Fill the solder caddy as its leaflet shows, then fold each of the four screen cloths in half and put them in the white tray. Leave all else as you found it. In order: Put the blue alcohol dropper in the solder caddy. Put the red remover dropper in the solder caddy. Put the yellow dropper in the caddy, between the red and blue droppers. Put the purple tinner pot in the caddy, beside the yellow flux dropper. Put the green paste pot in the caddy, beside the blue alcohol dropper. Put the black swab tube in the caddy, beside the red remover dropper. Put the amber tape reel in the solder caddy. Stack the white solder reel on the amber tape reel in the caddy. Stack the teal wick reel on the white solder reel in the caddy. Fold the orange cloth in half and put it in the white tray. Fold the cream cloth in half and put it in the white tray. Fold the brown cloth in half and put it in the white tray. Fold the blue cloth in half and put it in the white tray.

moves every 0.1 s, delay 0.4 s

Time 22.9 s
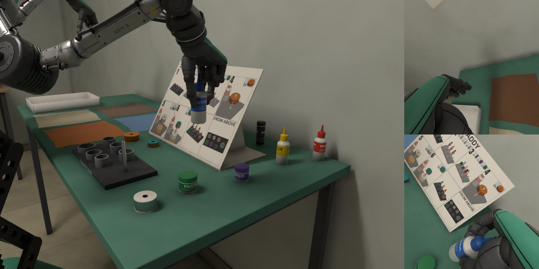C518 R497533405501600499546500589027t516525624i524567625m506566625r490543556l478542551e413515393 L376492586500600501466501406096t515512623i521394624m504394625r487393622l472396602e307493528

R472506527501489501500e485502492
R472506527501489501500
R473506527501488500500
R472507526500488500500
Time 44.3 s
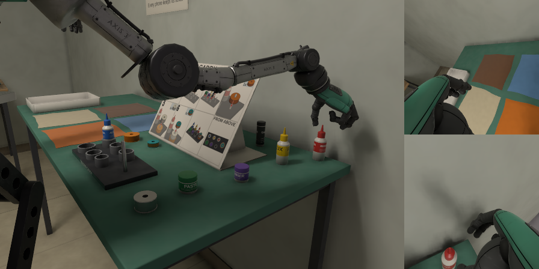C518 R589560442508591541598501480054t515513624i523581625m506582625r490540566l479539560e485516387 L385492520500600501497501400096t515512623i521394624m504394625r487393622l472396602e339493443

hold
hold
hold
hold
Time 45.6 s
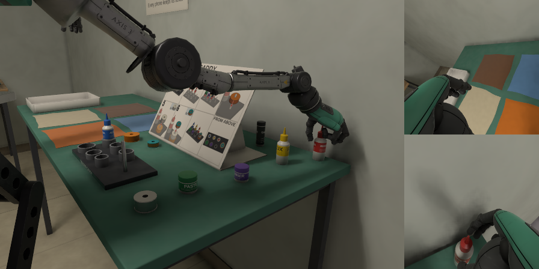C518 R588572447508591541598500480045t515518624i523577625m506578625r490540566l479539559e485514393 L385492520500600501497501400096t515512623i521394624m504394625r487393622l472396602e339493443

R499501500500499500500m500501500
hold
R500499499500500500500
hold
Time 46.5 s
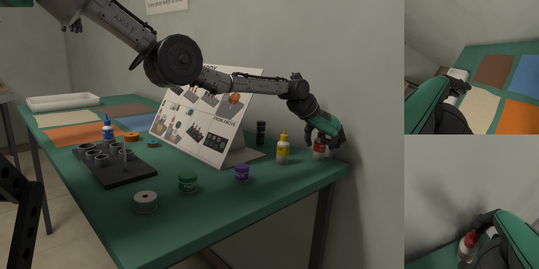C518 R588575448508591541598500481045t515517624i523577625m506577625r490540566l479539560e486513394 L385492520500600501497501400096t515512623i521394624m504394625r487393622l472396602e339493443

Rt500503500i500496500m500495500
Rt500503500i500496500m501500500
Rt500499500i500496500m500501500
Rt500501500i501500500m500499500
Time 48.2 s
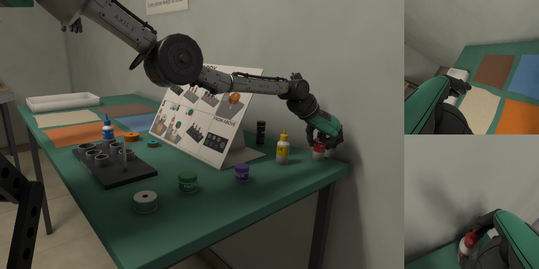C518 R588575448508591541598500481028t515525624i523568625m506568625r491540559l479540554e486513394 L385492520500600501497501400096t515512623i521394624m504394625r487393622l472396602e339493443

R496466484500498500500
R492465476500495500500t501514496i499493498r500502499
R488467469500490500500
R483473465500485501500m500492497
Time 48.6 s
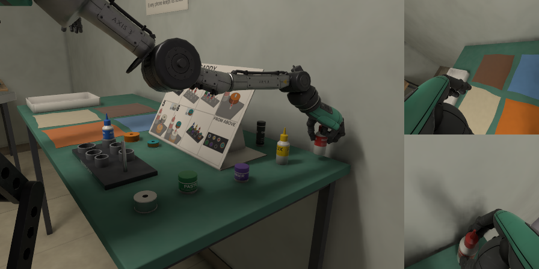C518 R588567446508591541598500481028t515525624i523568625m506567625r490541557l479541552e484516390 L385492520500600501497501400096t515512623i521394624m504394625r487393622l472396602e339493443

R481477465500483501500t501514497
R477483468500482500500
R474488472500481500500
R471493476500481500500
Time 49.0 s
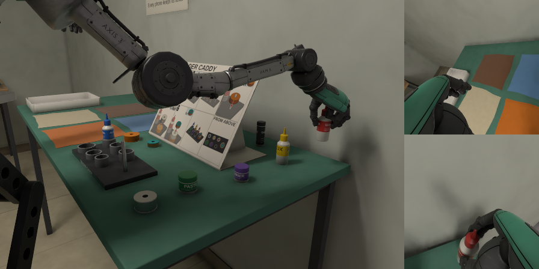C518 R583553434503591542600500494027t515525624i523568625m507567625r490543556l478541551e481522377 L385492520500600501497501400096t515512623i521394624m504394625r487393622l472396602e339493443

R470495480500482501500
R469496482500482501500
R469497484500482501500
R468497485500482501500
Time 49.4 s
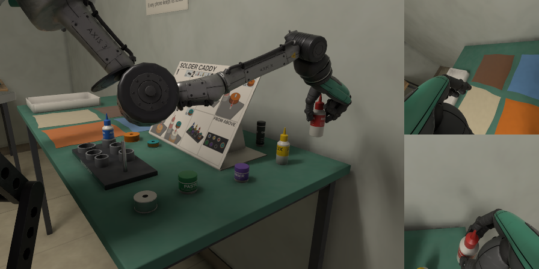C518 R573547423494591541599499517027t515525624i523567625m507567625r490543556l478541551e477525367 L385492520500600501497501400096t515512623i521394624m504394625r487393622l472396602e339493443

R468497486500482501500
R468498488500481501500
R468498489501481501500
R468499490501482501500
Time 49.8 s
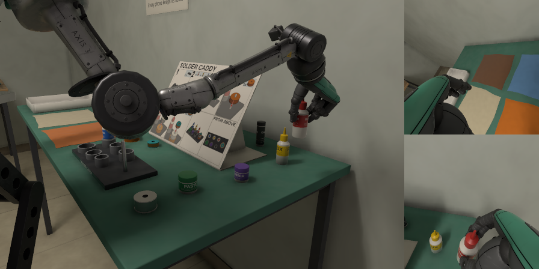C518 R559546416483591538591500541027t515525624i523567625m507567625r490543556l478541551e472527358 L385492520500600501497501400096t515512623i521394624m504394625r487393622l472396602e339493443

R468499491500482501500
R468499492500482500500
R467500493500482501500
R468500494500482501500
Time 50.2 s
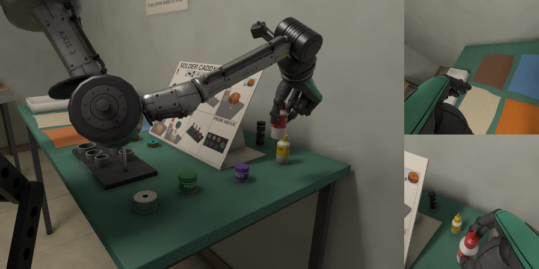C518 R543545410473591532575500566027t515525624i523567625m507567625r490543556l478541551e465528350 L385492520500600501497501400096t515512623i521394624m504394625r487393622l472396602e339493443

R468500496500482501500
R467500499500482501500
R465501503500482501500
R463502507500482501500
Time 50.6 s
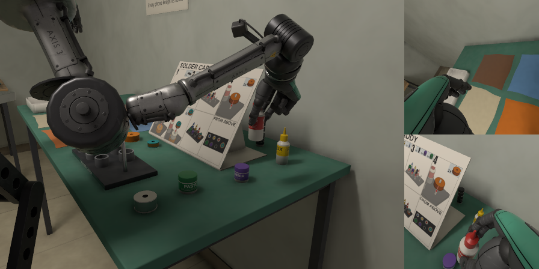C518 R529544407466591523555500583027t515525624i523567625m507567625r490543556l478541551e461529345 L385492520500600501497501400096t515512623i521394624m504394625r487393622l472396602e339493443

R461502511501482501500
R459503514501482501500
R457504517500482501500
R456504520500482500500
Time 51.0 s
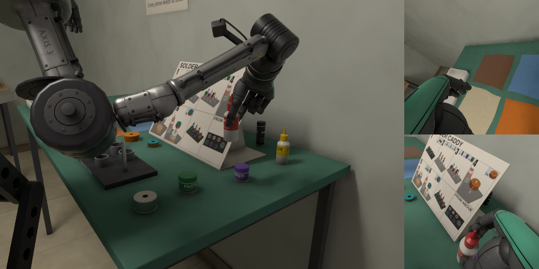C518 R514545407461591513531500595027t515525624i523567625m507567625r490543556l478541551e458529343 L385492520500600501497501400096t515512623i521394624m504394625r487393622l472396602e339493443

R456504522500483500500e499499496
R456505523500483501500e504495493
R456506523500483501500e505497499
R457506524501484501500
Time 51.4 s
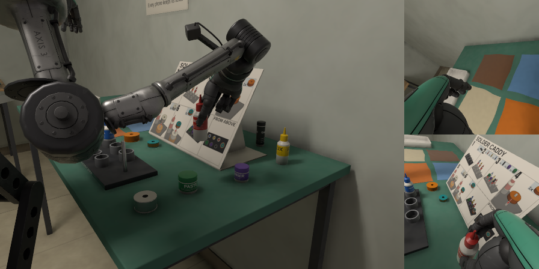C518 R496546414459591502505500600027t515525624i523567625m507567625r490543556l478541551e454530343 L385492520500600501497501400096t515512623i521394624m504394625r487393622l472396602e339493443

R457506524501485500500
R457507524501484500500
R457508525500484500500
R459510524500485500500
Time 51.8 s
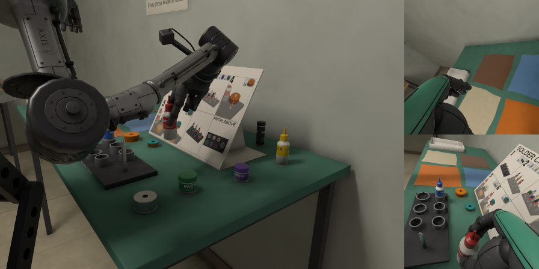C518 R480549423459591492483501599027t515525624i523567625m507567625r490543556l478541551e456529341 L385492520500600501497501400096t515512623i521394624m504394625r487393622l472396602e339493443

R463512523500486500500
R469514520500489501500
R477516516500494501500
R486515510500498500500
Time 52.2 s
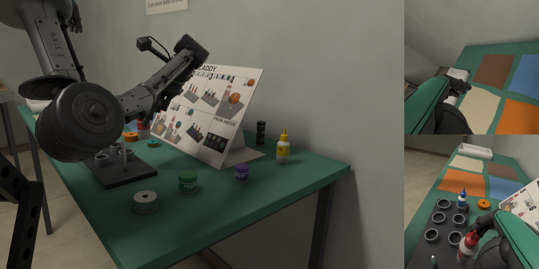C518 R459553434463591481458501591027t515525624i523567625m507567625r490543556l478541551e458531349 L385492520500600501497501400096t515512623i521394624m504394625r487393622l472396602e339493443

R493511505
R497507501
R499503500
hold
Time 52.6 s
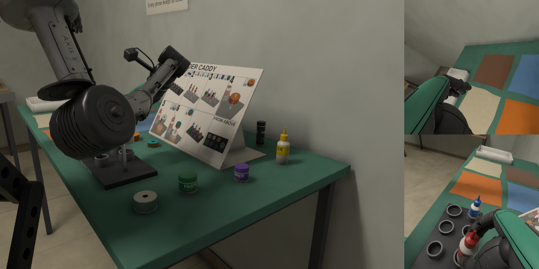C518 R449560441464590476448502585027t515525624i523567625m507567625r490543556l478541551e459533355 L385492520500600501497501400096t515512623i521394624m504394625r487393622l472396602e339493443

hold
R500501500
R500502499
R500504499
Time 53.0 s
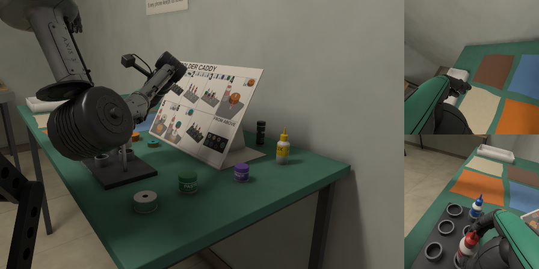C518 R448562441464591477448501585027t515525624i523567625m507567625r490543556l478541551e459533355 L385492520500600501497501400096t515512623i521394624m504394625r487393622l472396602e339493443

R500504499
R500504500
R500504500
R500503500
R500503500
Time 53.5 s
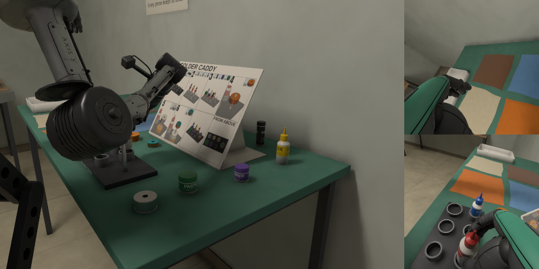C518 R448563441464590477448501585027t515525624i523567625m507567625r490543556l478541551e458533354 L385492520500600501497501400096t515512623i521394624m504394625r487393622l472396602e339493443

R500503500
R500504500
R500505500
R500505500
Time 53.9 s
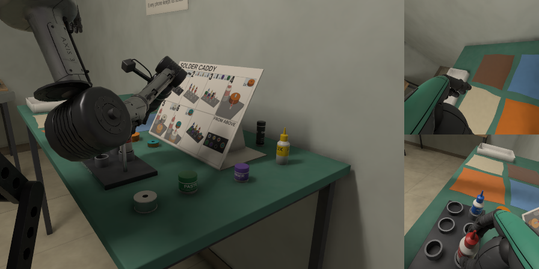C518 R448565441464590477448501585027t515525624i523567625m507567625r490543556l478541551e458533354 L385492520500600501497501400096t515512623i521394624m504394625r487393622l472396602e339493443

R500505500
R499505500
R499505500
R500506500
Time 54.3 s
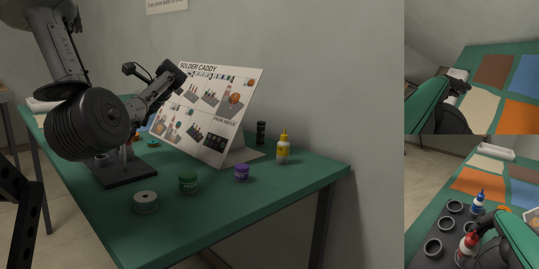C518 R448567441464590477448501585027t515525624i523567625m507567625r490543556l478541551e458533354 L385492520500600501497501400096t515512623i521394624m504394625r487393622l472396602e339493443

R500506500
R500506500e496502501
hold
hold
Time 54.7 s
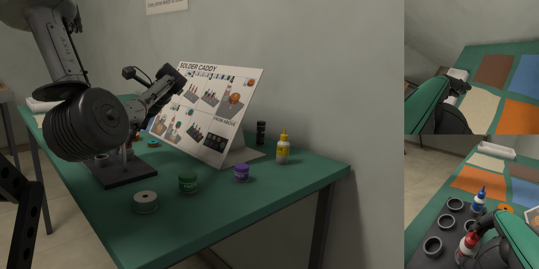C518 R448569441464591477448502585027t515525624i523567625m507567625r490543556l478541551e457533354 L385492520500600501497501400096t515512623i521394624m504394625r487393622l472396602e339493443

R500500500i500494499m499493498
hold
Rt501511498i500496499m499495499
Rt500504499i499498499m500498499
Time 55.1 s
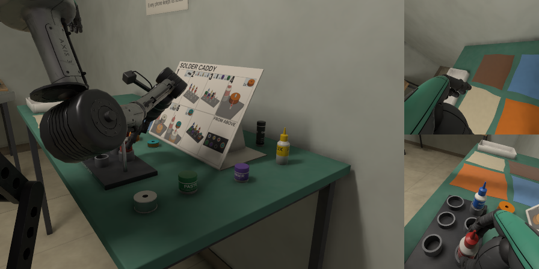C518 R448571441464591477448501585027t515525624i524567625m506567625r490543556l478541551e456534354 L385492520500600501497501400096t515512623i521394624m504394625r487393622l472396602e339493443

Rt500499500i499500500m501500500
Rt500499500i499501500m501501500
Rt500498500i500502500m500502500
Rt500498500i500503500m500503500
Rt500495500i500506500m500507500r500499501l500499501
Rt500490500i500511500m500512500r500497503l500499504
Rt500490500i500510500m500511500r500498506l500499503
Rl501499506
Ri500503500r500500503
